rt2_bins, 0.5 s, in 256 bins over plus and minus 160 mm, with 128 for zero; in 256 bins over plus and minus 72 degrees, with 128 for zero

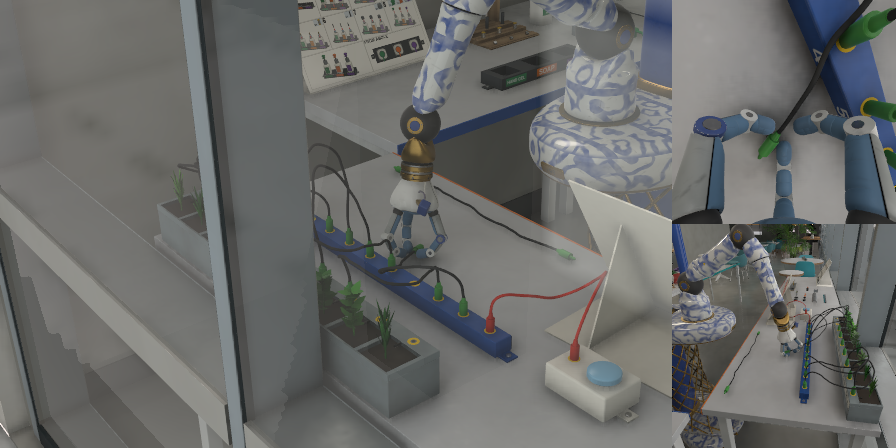R 542 -16 6, 22 13 -97, 51 -86 0, 25, tips 0 -20 133, 17 10 132, -19 11 133. Base. Camera 1644 1354 1013, -50 -73 -47, -81 59 -5

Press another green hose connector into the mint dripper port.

0 125 128 127 128 128 126 233 128 127 128 124 125 128 128 128 127 128 128 128
